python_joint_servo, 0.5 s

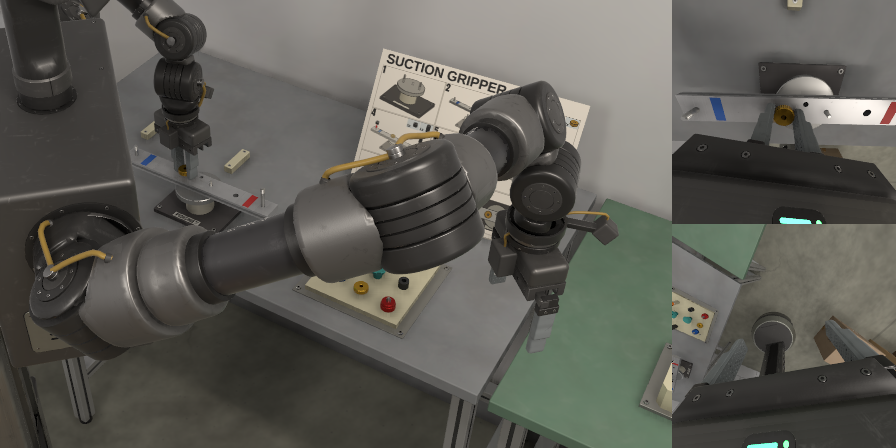R joints 126 25 -126 89 -72 32 148, 573 -268 418, 0 0 -100, 0 -100 0, 110. L joints 54 86 -95 121 -54 -21 151, 256 505 93, 0 0 -100, 55 -83 0, 27. Torso joints 941. Base. Camera 104 -1017 1311, 22 71 -67, 96 -26 3
right.servo_j([2.195, 0.441, -2.205, 1.549, -1.248, 0.564, 2.591])
right.gripper.move(0.110)
left.servo_j([0.935, 1.506, -1.656, 2.105, -0.944, -0.375, 2.635])
left.gripper.move(0.027)
torso.move(0.941)
base.move(0.000, 0.000, 0.000)

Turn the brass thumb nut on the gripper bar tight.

left.servo_j([0.925, 1.506, -1.646, 2.104, -0.944, -0.376, 2.319])
left.gripper.move(0.000)
